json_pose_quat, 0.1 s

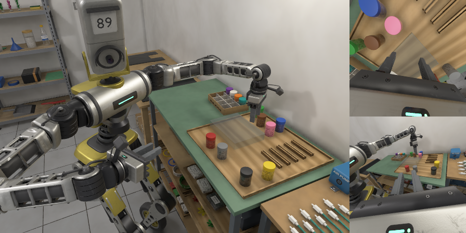R 370 -134 268, 0 98 -17, 100 0 0, 21. L 452 439 120, 0 1 -100, 6 -100 -1, 61. Base. Camera 777 -518 705, -55 66 -51, 79 62 -5
{"right": {"position": [0.370, -0.134, 0.268], "rotation": [0.455, -0.542, -0.541, -0.455], "gripper": 0.021}, "left": {"position": [0.452, 0.439, 0.120], "rotation": [0.007, -1.000, -0.030, -0.002], "gripper": 0.061}, "base": [0.000, 0.000, 0.000]}

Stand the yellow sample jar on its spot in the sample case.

{"right": {"rotation": [0.454, -0.542, -0.541, -0.455]}, "left": {"position": [0.489, 0.385, 0.122], "rotation": [0.006, -0.999, -0.043, -0.021]}}
